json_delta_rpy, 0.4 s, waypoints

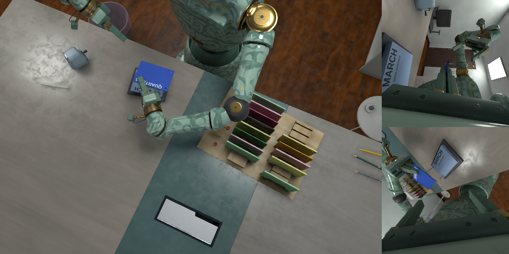R 415 -189 985, -12 62 -77, -28 -77 -57, 110. L 498 -33 909, -53 -85 -3, -17 7 98, 3. Base. Camera 765 429 1991, -20 -17 -96, -59 81 -2

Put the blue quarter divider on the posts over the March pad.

{"right": {"position": {"x": -0.2, "y": 0.0, "z": 0.2}, "rotation": {"roll": 0.1, "pitch": 0.0, "yaw": 0.0}}, "left": {"position": {"x": 3.5, "y": -45.4, "z": -27.8}, "rotation": {"roll": -1.9, "pitch": 6.1, "yaw": 1.3}, "grip": 0.00}, "base": {"forward": 0.1, "left": 0.0, "turn_left": 0.0}}
